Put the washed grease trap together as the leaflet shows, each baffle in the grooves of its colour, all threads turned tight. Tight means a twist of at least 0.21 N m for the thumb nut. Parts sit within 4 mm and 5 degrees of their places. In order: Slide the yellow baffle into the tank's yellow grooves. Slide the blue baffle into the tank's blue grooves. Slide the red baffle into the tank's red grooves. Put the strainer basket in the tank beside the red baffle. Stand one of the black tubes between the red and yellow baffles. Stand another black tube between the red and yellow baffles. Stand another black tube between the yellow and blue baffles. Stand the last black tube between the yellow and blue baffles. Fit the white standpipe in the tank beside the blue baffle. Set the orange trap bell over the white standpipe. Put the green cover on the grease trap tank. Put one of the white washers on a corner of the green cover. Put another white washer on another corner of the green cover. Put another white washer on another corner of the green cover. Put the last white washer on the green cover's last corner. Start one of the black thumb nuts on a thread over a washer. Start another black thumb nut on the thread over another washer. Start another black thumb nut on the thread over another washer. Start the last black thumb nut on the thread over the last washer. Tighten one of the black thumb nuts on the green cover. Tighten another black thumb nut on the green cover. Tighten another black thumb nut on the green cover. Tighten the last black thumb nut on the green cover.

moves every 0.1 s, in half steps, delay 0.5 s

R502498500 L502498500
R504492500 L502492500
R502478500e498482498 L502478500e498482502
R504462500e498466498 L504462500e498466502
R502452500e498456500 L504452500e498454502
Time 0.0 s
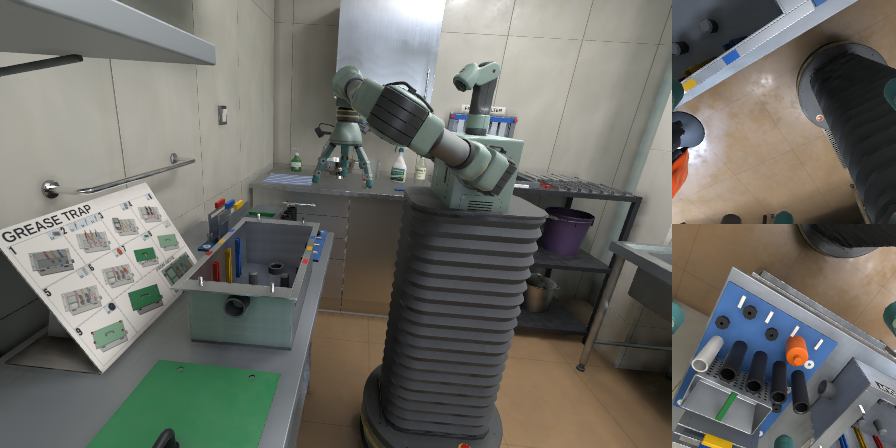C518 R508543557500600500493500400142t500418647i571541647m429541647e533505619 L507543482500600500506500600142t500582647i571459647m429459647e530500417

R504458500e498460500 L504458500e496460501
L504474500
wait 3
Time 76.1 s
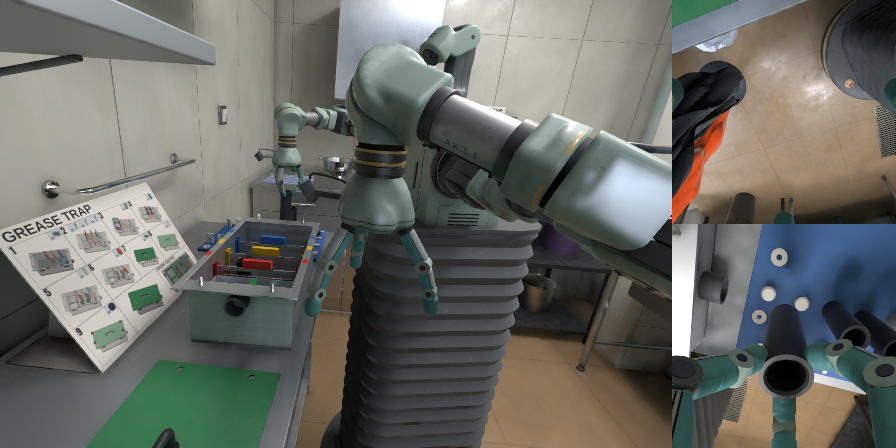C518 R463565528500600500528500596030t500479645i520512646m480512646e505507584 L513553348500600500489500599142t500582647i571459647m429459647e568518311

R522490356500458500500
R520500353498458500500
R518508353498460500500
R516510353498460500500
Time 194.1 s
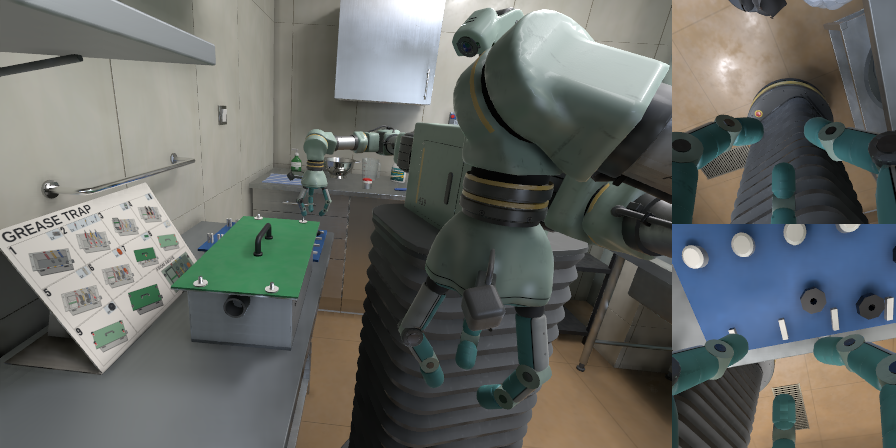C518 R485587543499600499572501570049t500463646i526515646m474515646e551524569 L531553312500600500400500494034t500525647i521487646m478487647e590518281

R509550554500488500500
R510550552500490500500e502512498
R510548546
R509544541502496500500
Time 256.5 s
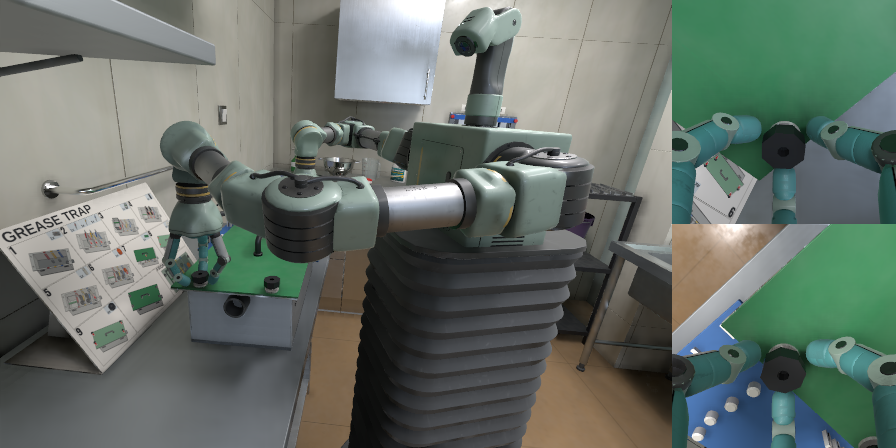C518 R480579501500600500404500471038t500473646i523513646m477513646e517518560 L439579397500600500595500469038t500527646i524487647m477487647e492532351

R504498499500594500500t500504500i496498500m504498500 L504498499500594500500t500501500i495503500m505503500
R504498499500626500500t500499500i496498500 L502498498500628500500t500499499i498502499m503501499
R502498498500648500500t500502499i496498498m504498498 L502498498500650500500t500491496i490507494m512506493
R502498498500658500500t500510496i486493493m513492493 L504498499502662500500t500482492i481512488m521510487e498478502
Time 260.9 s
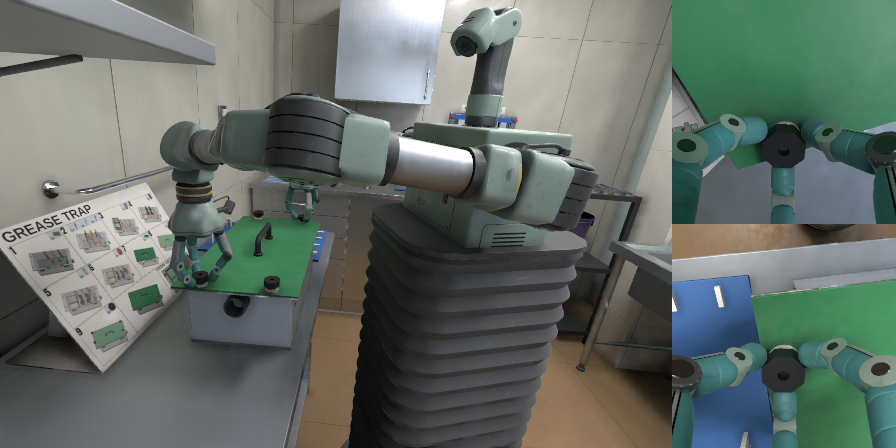C518 R480579501500600500441500419030t500477646i520509646m480512646e517522560 L439579397500600500599500517030t500523646i521489647m481488647e493509352

R502496498500334500500i502502500 L504496499500330500500
R502496498500334500500t500498501m498500500 L504498499500330500500
R502496498500334502500i501502500e498492498 L504498499500330500500
R504496499500334502500 L504498499500330500500e493526507
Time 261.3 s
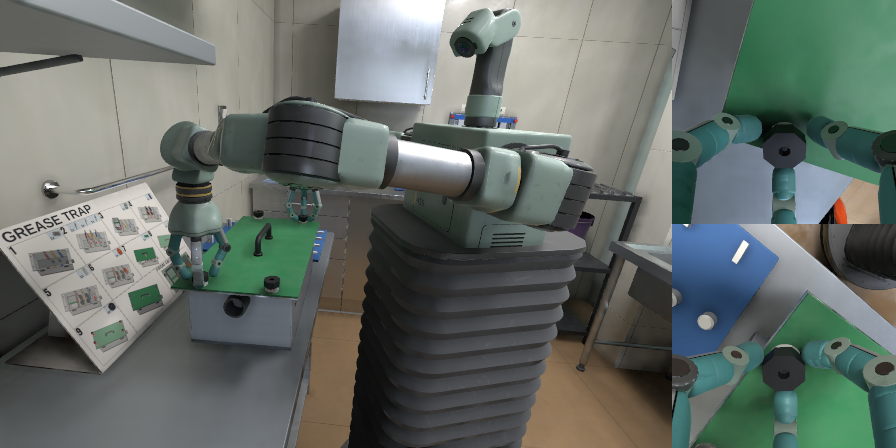C518 R479579501500600500515500401033t500475646i521511646m479514646e517521560 L439579397499600500557500582038t500527646i524487647m477486647e493510351

R504496499500334502500 L504496499500330500500
R504498499500334500500 L502498498498332500500
R502498498500334500500 L502498498498332500500
R502498498500334500500 L502496498498332500500
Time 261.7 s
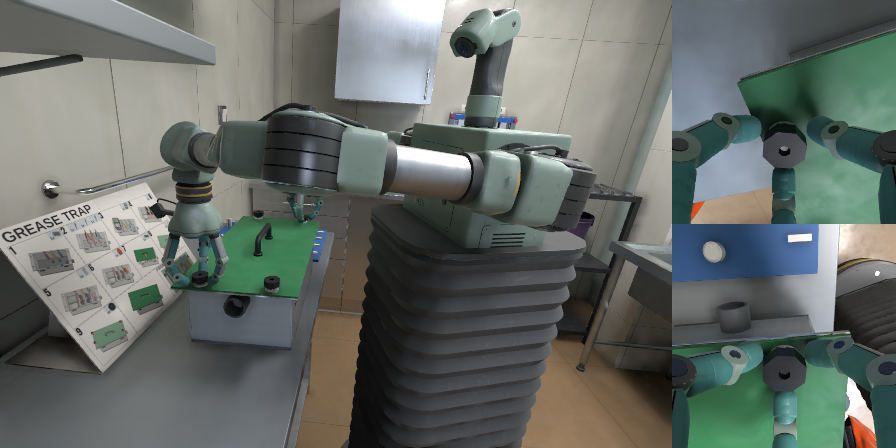C518 R479579501501600500585499447036t500474646i523512646m478514646e516521560 L439579397500600500473500596038t500527646i524487647m477486647e492513351

R502498498500334500500e497492496 L504498499500330502500
R502496498500334500500 L504498499500330502500
R502496498500334500500 L504498499500330502500e498532504
R502496498500334500500 L502496498500330500500
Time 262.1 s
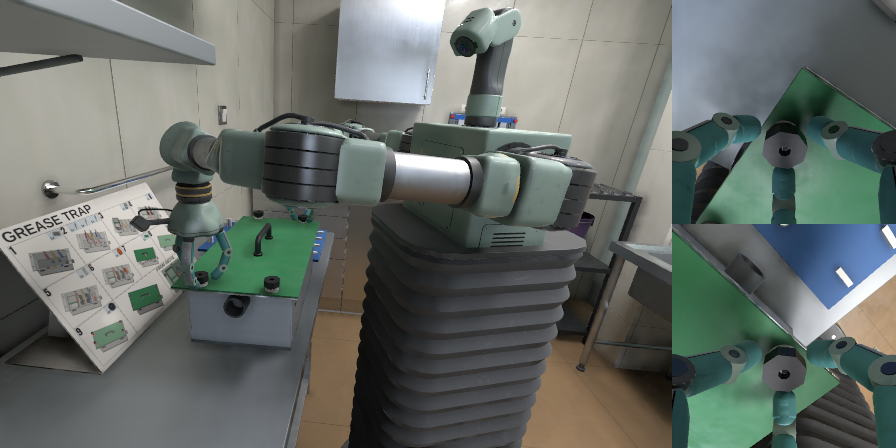C518 R480579501500600500595500531038t500473646i523513646m477514646e517521560 L439579397501600500408500540038t500527646i524487647m477486647e492516350

R502496498500334500500 L504498499500330500500
R502498498500334500500 L504498499500330500500
R504498499500334500500 L504498499500332500500
R504498499500334500500 L504498499500332500500
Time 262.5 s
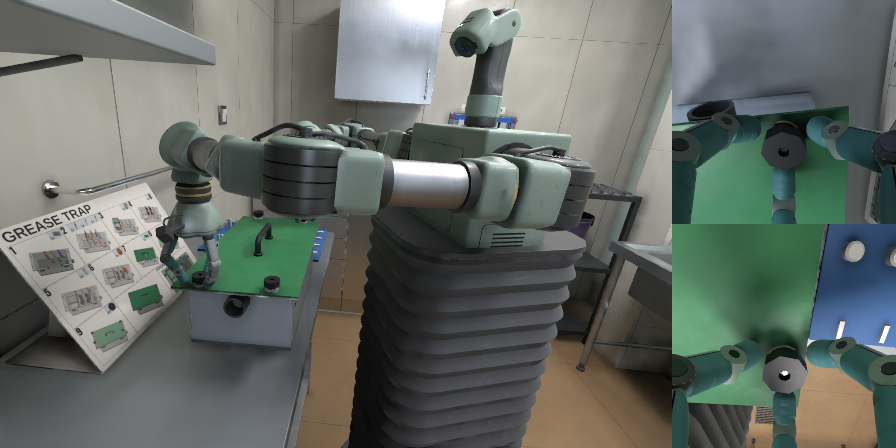C518 R480579501500600500538500592038t500473646i523513646m477514646e516520560 L439579397500600500411500455038t500527646i524487647m477486647e492519350

R504496499500334500500e498490498 L502496498500340500500e499534512
R502496498500334500500 L504498499500380500500
R502496498500342500500 L502496498500428500500
R502496498500382500500 L504498499
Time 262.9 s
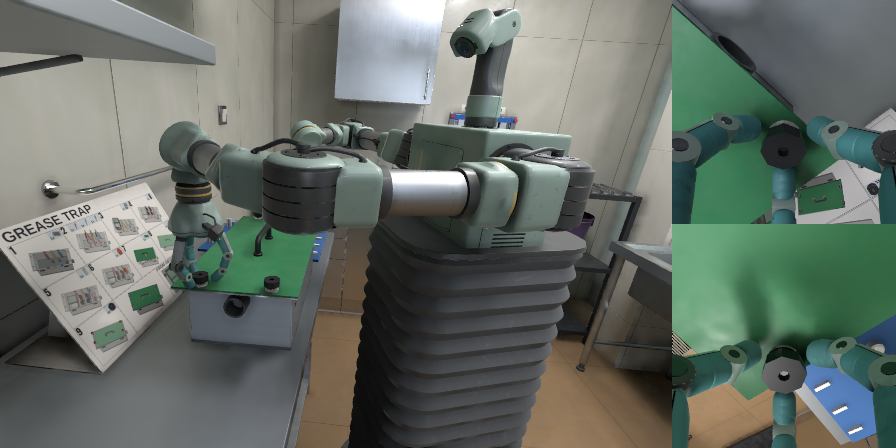C518 R479579501500600500454500589038t500473646i523513646m477514646e516519560 L439579397500600500479500402038t500527646i524487647m477486647e492523350

R502498498500428500500
hold
hold
hold
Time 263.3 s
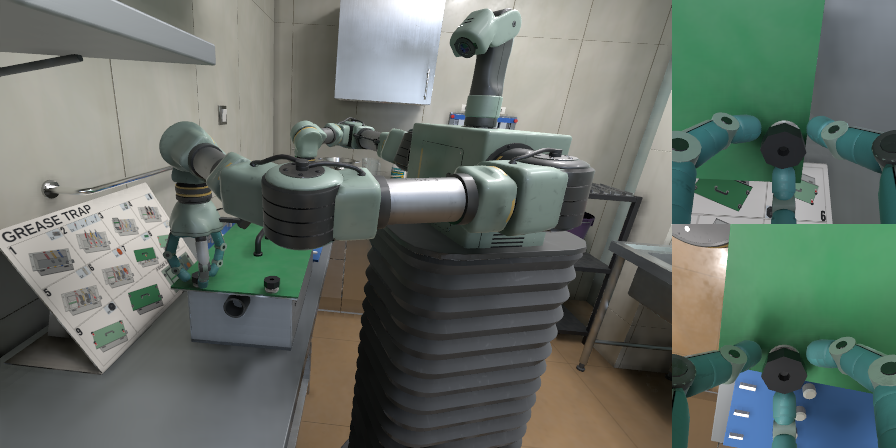C518 R480579501500600500403500523038t500473646i523513646m477514646e517518560 L439579397500600500558500418038t500527646i524487647m477486647e492528350

hold
R504496499500504500500t500503500i497498500m503498500 L502498498500502500500t500496500i495502500m504503500
R504496500500510500500t500504500i496498500 L502498498500510500500t500495500i495503500m505503500
R504496500500530500500t500504500m504498500 L502498498500530500500i495503500m505503500
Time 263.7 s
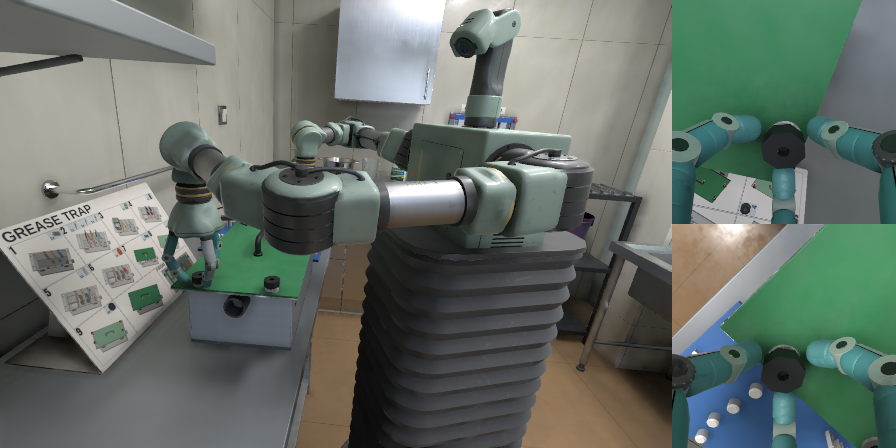C518 R480579501500600500404500473038t500473646i523513646m477514646e517518560 L439579397500600500568500427038t500527646i524487647m477486647e492529351

R502496498500556500500t500504500i496498500m504498500 L504496499500556502500t500495500i495503499m505503499
R502498498500590500500t500504500i496498500m504498500 L504496499500594500500t500500501i495503500m503501500
R502498498500618500500t500499500m504497500 L504496499502628500500t500492497i489507495m512506495
R502498498500636500500t500504498i494498497m505496497 L504498499500650500500t500484492i479513487m523511487
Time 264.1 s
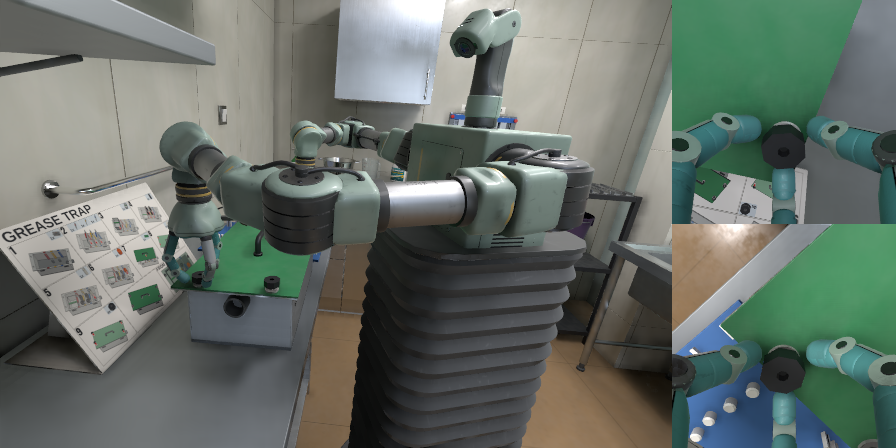C518 R479579501500600500404500471037t500474646i523513646m477514646e517518560 L439579397500600500568500427037t500526646i523487647m477487647e492529351

R502498498500646500500t500513494i483492491m516489491 L504498499502662500500t500480489i475516483m527513483
R504498499500650500500t500522489i474487484m525484483 L504496499500666500500i476515484
R504496499502652500500t500522488i473487482m527483481e494498497 L504496499500668500500t500486493i481513488m522509488
R504496499502652500500t500521489i473487483 L504496499500668500500t500485493i480514487m524509487
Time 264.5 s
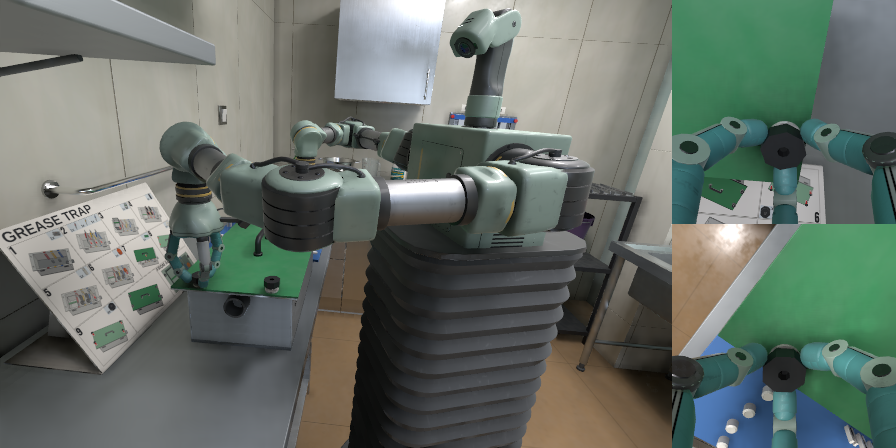C518 R480579501500600500400500494028t500478647i519511647m481512647e517518560 L439579397500600500550500413028t500522647i518489647m481490647e492527350

R504496499500652500500i473488483 L504496499500668500500t500482491i477516484m527510484e499482508
R504496499500652500500m526482482 L504496499502668500500t500480490i474517482m529512482
R504496499500652500500 L504496499502668500500t500479489i473518481m530512481
R504496499500652500500 L504496499500668500500i473518480
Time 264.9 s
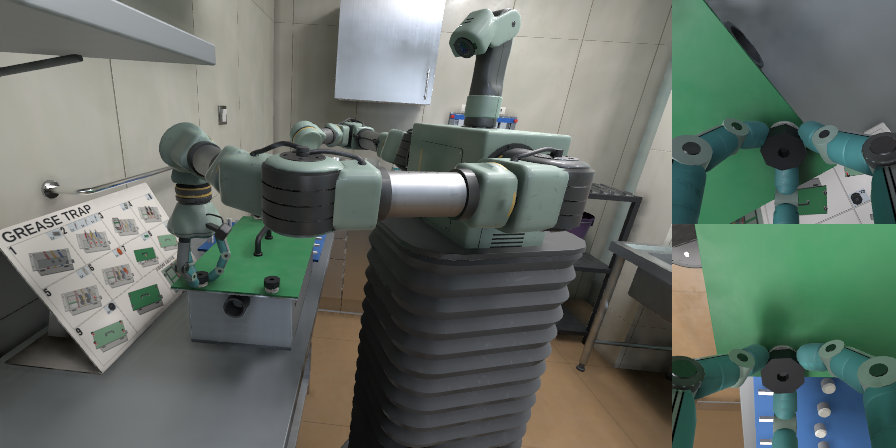C518 R479579501500600500421500562024t500480646i518509645m483511646e517519560 L439579397500600500472500404024t500520646i517489647m482492646e492523350

R504496499500652500500 L504496497500668500500
R504496497500652500500 L504496497500668500500
R504496497502652500500e496498498 L504496497502666500500
R504496497502652500500i472489483m525481482 L504496497502654500500t500485493i479515487m524508487
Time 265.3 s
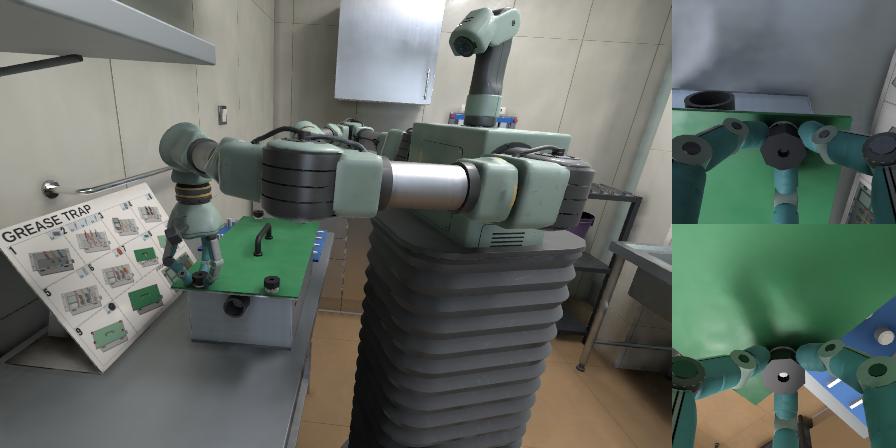C518 R479579501500600500489500599024t500480645i517508645m483512646e516519560 L439579397501600500408500460024t500520646i517489647m482492646e492519350

R504496497502652500500 L504496497502638500500t500486493i481514488m523506488
R504496497500652500500 L504496499500618500500
R504496497500650500500 L504496499500600500500t500483492i479516486m527507486
R502496496500640500500 L504496499500586500500t500481491i477519483m530507483
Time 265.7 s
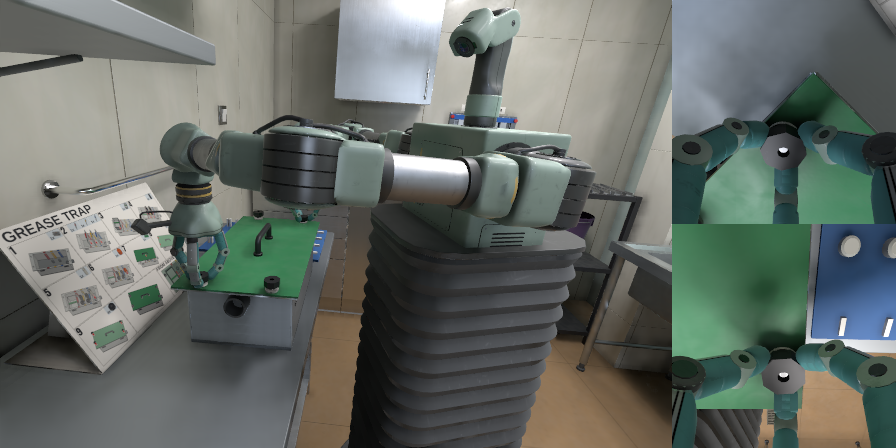C518 R479579501500600500563500578024t500480645i517508645m483512646e517520560 L439579397501600499411501545024t500520646i517490647m482492646e492516351

R502496496500628500500 L504496499500576500500t500480489i475522480m533507480
R502496496500612500500 L504496497500568500500i476523480m534506480
R502496496500600502500i471491483 L504496497500562500500i477524480
R502496496502586502500 L504494497502556500500m535504481
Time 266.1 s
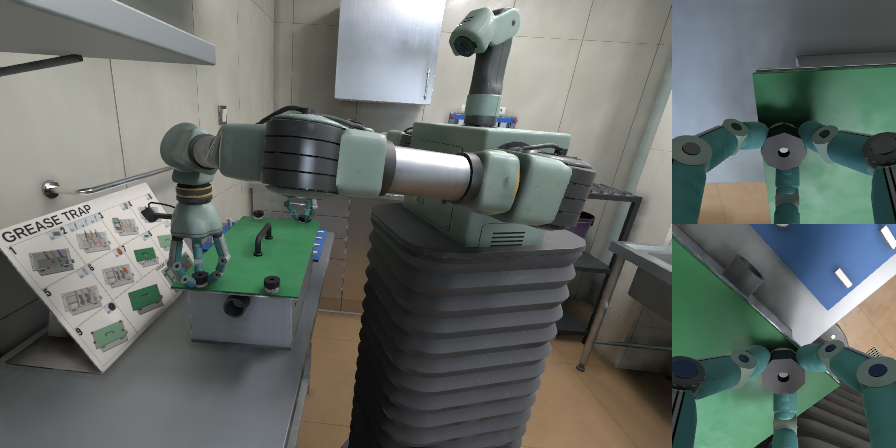C518 R480579501500600500600500510024t500480645i517509645m483511646e517520560 L439579397500600500466500594024t500520646i516489647m481493646e492513351

R502496496502576500500m524479482 L504494497502552500500i478526481m535503481
R502496496500568500500 L504494497502548500500
R502496496500562500500i469494483m522477482 L502494496500546500500t499481490i479528480m536501480
R502496498500556500500i468496482 L502496496500544500500
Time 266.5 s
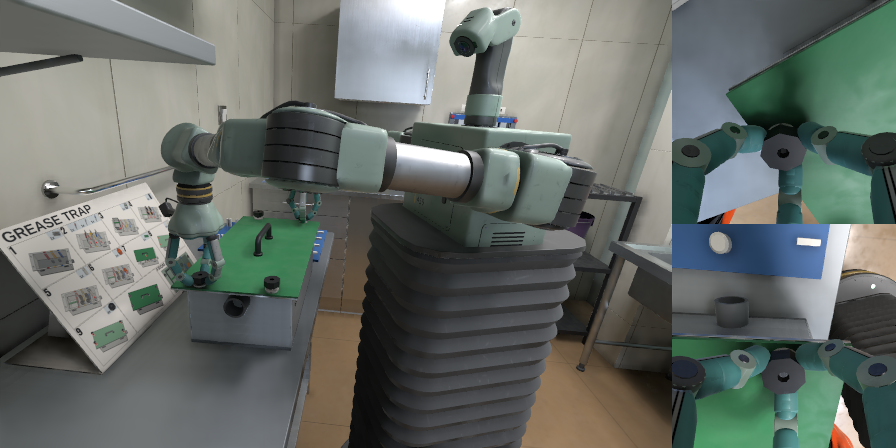C518 R480579501501600500583499444024t500480645i518508645m483512646e517521560 L439579397500600499507501600024t500519645i514486646m480495646e492511351

R502496498500552500500e496494498 L502496496500542500500t499481490i480529480m537499480e499500510
R502496496500548500500i467497482m520475482 L502496496500542500500t499481490i481531480m537498480
R502496496500546500500 L502496496500542500500
R502496498500544500500i466499482m520474481 L504496499500542500500t499479489i483533479
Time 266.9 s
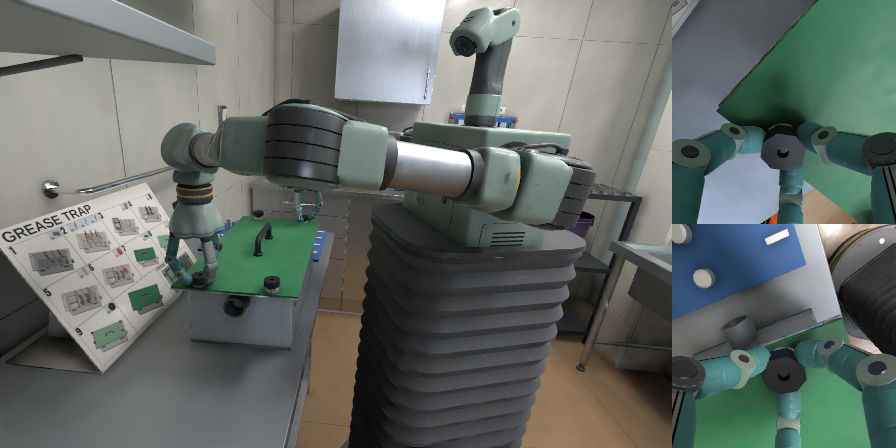C518 R480579501500600500553500415024t500480645i519506645m485513645e516522560 L439579397500600500533500594024t500519645i514486646m480495646e493511351

R502496498500542502500 L506496499500542502500t499478489i484533480m532505481
R502496498500542502500t501520490i466499482m519473481 L506496499500542502500
R502496498500540502500 L504496499500542502500t499478489i485535480
R502496498500542500500t501521489m516472482 L501494504500540500500t499477488i484535479m529502484
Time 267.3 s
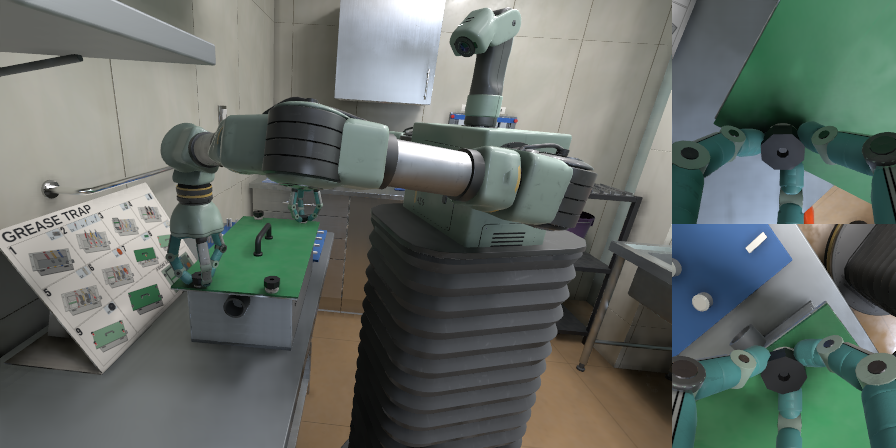C518 R480579501500600500528500404024t500480645i520505645m486514645e516521560 L439579397500600500552500585024t500520646i512485646m482492646e493510351

R504496500500542500500t501522489i471493483m515472483 L501494506500536500500
R504496500500542500500 L501494506500528500500t499477488m528500485
R504496500500542500500t501523489m513470483 Lt499477488
R504496500498540500500 Lt499477488m529498485
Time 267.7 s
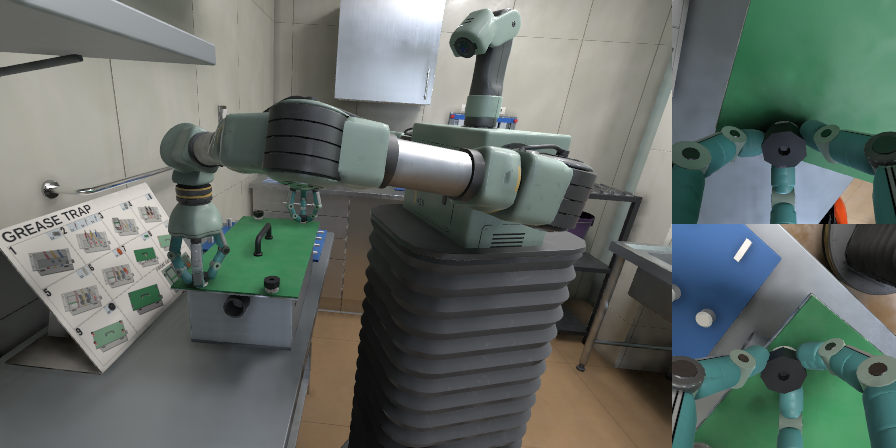C518 R479579501500600500507500400023t500479646i517510645m487514645e516521560 L439579396500600500568500573023t500521646i513485646m486491645e493510351

R504496500498536500500t501523488m512468482 Lt499477488
R504496500498528500500 Lt499477488
Lt499477488
Rt501524488i471496484m512467482 Lt499477488
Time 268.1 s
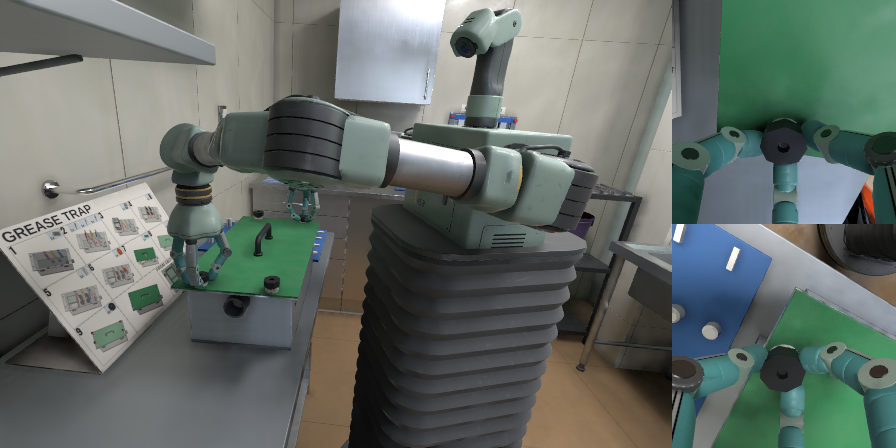C518 R479579500500600500487500401024t500478646i517510645m489514645e516522560 L439579396500600500580500560022t500521646i512484645m486493645e493509351

Rt501525487i474497486 Lt499477488m529497485
Lt498477488
Lt498477488
Rt501519491i481494490m513474487 Lt499482492i488529486m523500489
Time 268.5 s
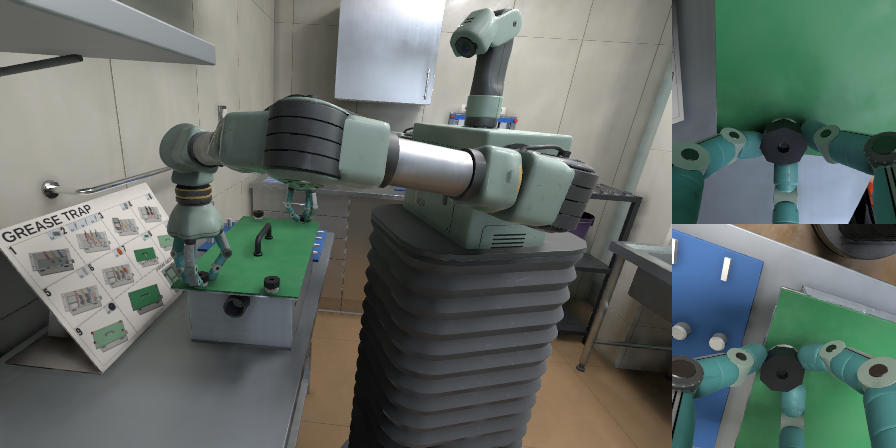C518 R479579500500600500471500404024t500478646i517509645m489515645e517522560 L439579396500600499581500558022t500521646i511484645m486493645e493509352

R498494504t500507497i493499497m505493497 Lt500494497i494509496m507501497
R498490504t500499500i500501500m499500500 L503490506t500501500i501500500m500499500
R500480502t500498500i501502500m498500500 L503478506t500502500i502499500m499498500
R500466502500500502500t500497500i501502499m496500500 L503464504502500500500t500503500i504500500m499497499e500494502
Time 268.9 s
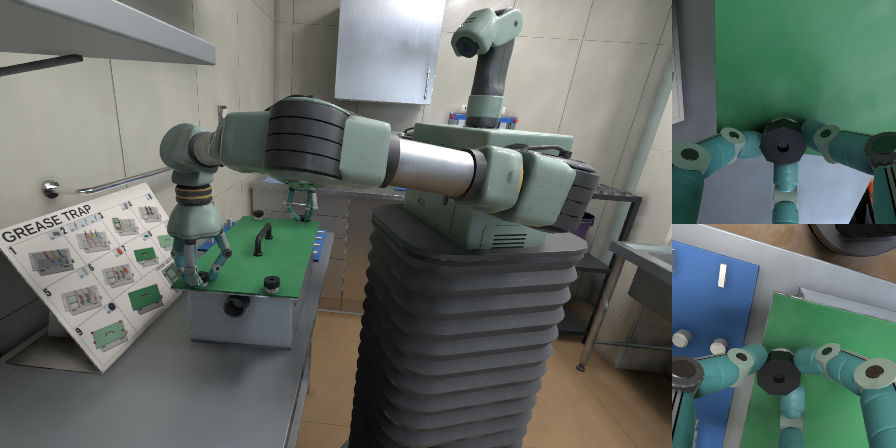C518 R480579500501600500467500405022t500478646i514508645m487515645e517522560 L439579396500600499582500558022t500521646i511484645m486493645e493509352

R500460500500490502500t500496500i501502499m496500500 L504458502502488500500t500504500i505500500m499497499e500488504
R500460498500474502500t500493500i507505500m490501500 L506458501500470500500t500507500i511498500m494493499
R496460498502442500500t500495500i508505501m490500501 L512458499500436500500i512501501m492493501
R488458497502410500500m491499501 L518456498500404500500i510503501m493495501
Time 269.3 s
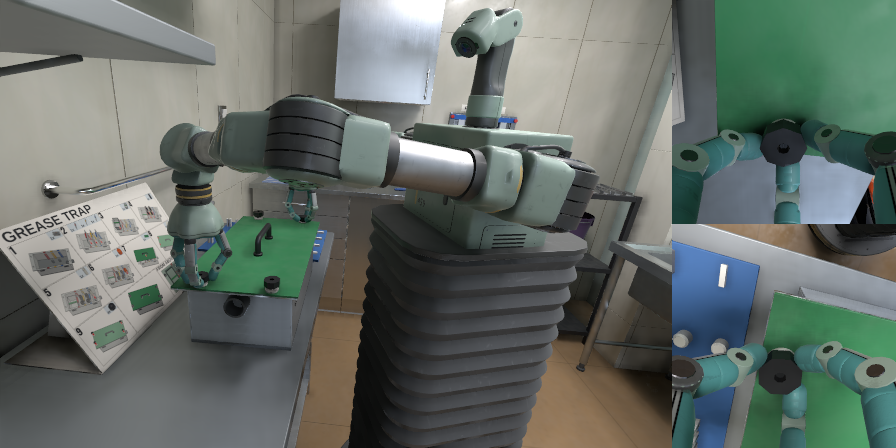C518 R480579500500600500467500406025t500477646i517508645m488517645e517522560 L439579396500600500582500557025t500522646i510482645m483494645e493509352

R478462495500380500500t500499500m495498501 L530460502500374500500t500502501
R470468494500360500500 L538466503500354502500m499499501
R464478496500350500500 L546478504500344500500i501501500
R464486498500344500500e474482483 L548486502500338500500
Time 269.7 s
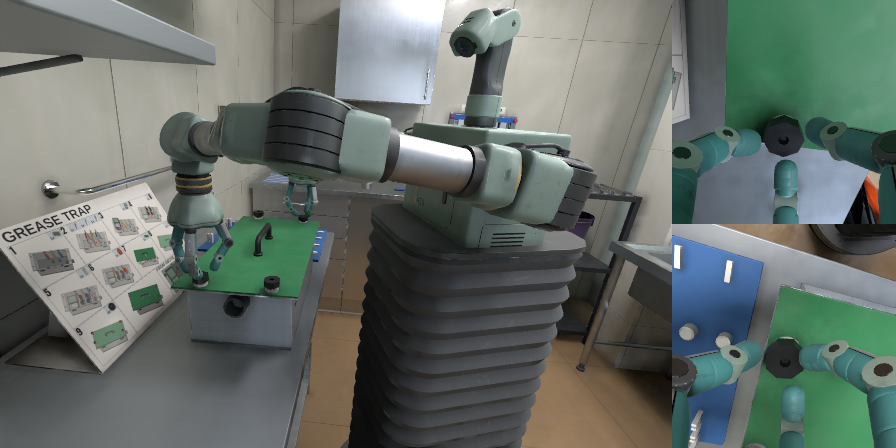C518 R479575501500600499470499405034t500472646i520511645m482518645e517521561 L439574397500600500580500560034t500527646i517481645m480490645e493507352

R464492500500344500500 L546490500500338500500e505518472
R464494500500342500500 L547494498500336500500
R466496500500342502500 L545492495500336500500
R466496500500342502500 L543492493500336500500
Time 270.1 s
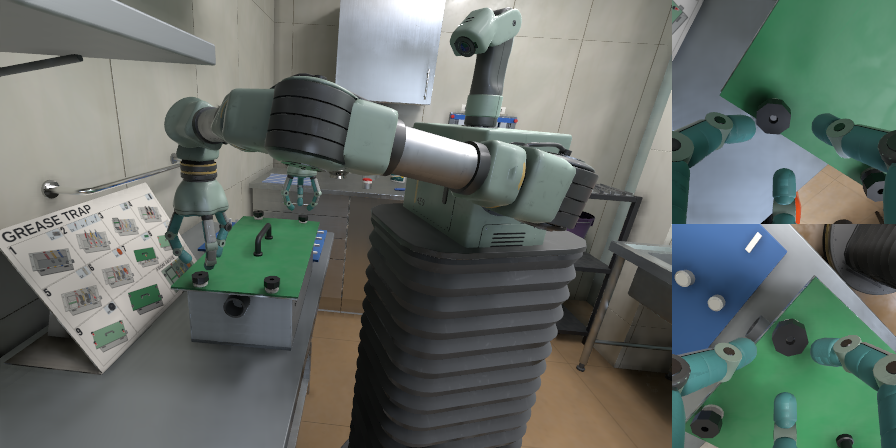C518 R476569501500600500522500403045t500469646i526515646m474516647e514519559 L442569398500600500535500594046t500531647i526484646m473485646e494504350

R468498500500342502500 L543492493500336500500
R468496500500342502500 L541492491500336500500
R468496500500342500500 L541492491500336500500
R468496500500342500500 L542492489500336500500e502532480
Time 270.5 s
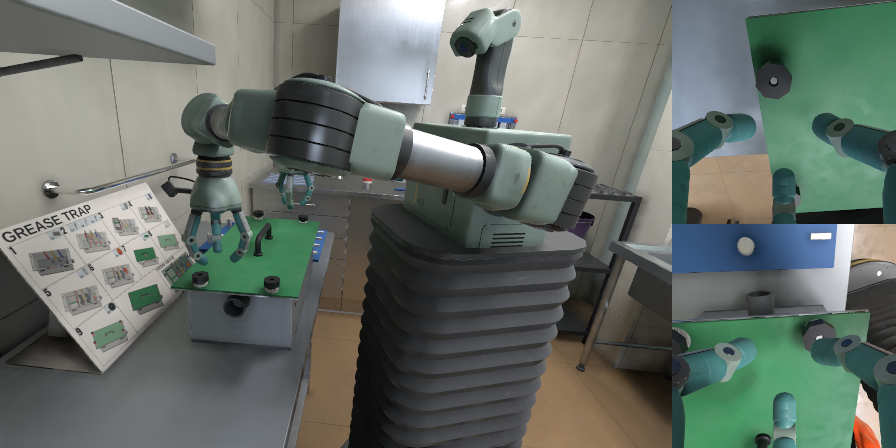C518 R471568500501600500586499449045t500469646i526515646m473516647e511516557 L449567398500600500454500589046t500531647i527484646m473484647e495505345

R468496502500342500500 L542496489500338500500e502540480
R468496502500342502500 L542496489500338500500
R467496504500342502500e484478486 L543500491500338500500
R467498504500342502500 L545502492500336500500
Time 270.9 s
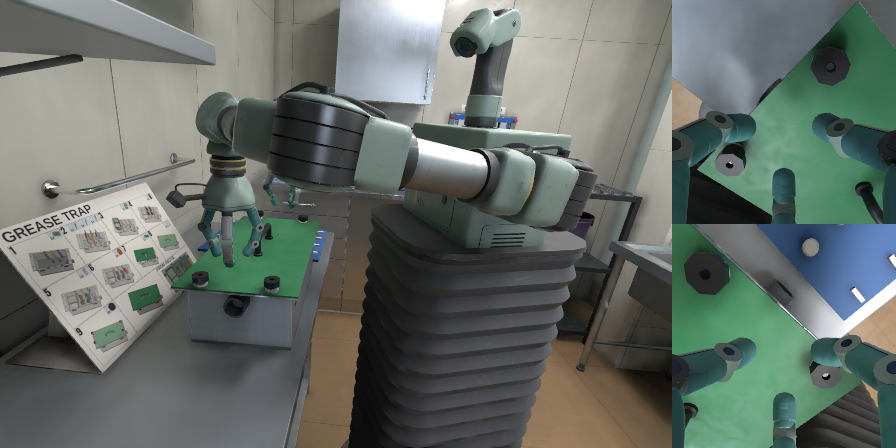C518 R465568501500600500596500529045t500469646i526515646m473516647e509515556 L455566397500600500403500523046t500531647i527484646m473484647e496508340

R467498504500340500500 L547508494500336500500
R465500504500340500500 L547514496500336500500
R463502504500342500500 L547522498500340500500
R459504503500342500500 L545528497502346500500e504580497
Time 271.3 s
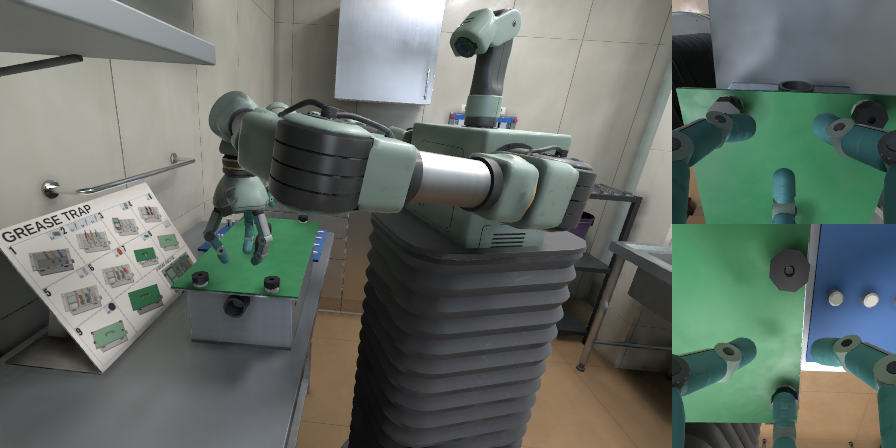C518 R460568501501600500544500590045t500469646i526515646m473516647e506513554 L461566396500600500418500442046t500531647i527484646m473484647e497513336

R460510501500346502500 L538532499502372500500e504572500
R460516499500352502500 L528530499502402500500e504562502
R470522498500376502500 L518520500500438500500
R478522497500404500500
